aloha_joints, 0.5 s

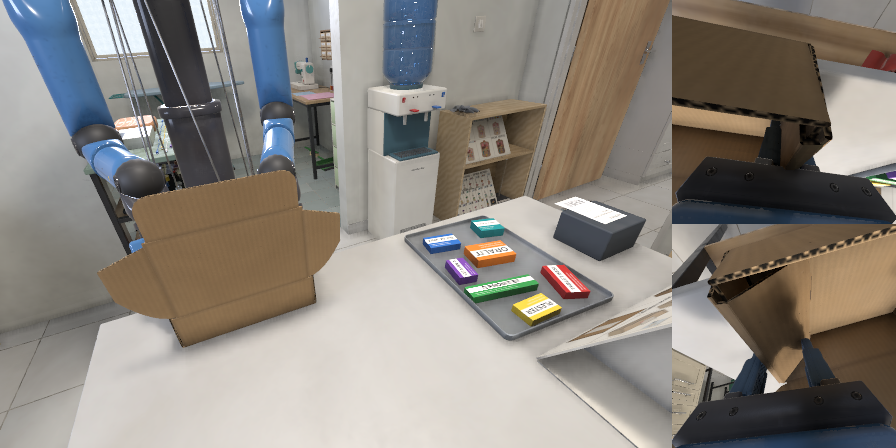R joints -20 -9 103 -6 -64 25, 475 -92 842, 51 9 -86, 3 99 12, 48. L joints -16 -8 96 -9 -61 17, 472 131 802, 48 0 -88, 2 100 1, 13. Torso joints 746. Base. Camera 990 6 1234, -80 32 -51, 40 91 -5
[-0.285, -0.148, 1.683, -0.153, -1.062, 0.302, 0.14, -0.354, -0.149, 1.795, -0.106, -1.115, 0.433, 0.52, 0.746, 0.000, 0.000, 0.000]

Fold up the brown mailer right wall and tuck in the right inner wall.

[-0.291, -0.152, 1.662, -0.169, -1.017, 0.317, 0.05, -0.446, -0.096, 1.642, -0.357, -1.140, 0.520, 0.27, 0.745, 0.000, 0.000, -0.001]
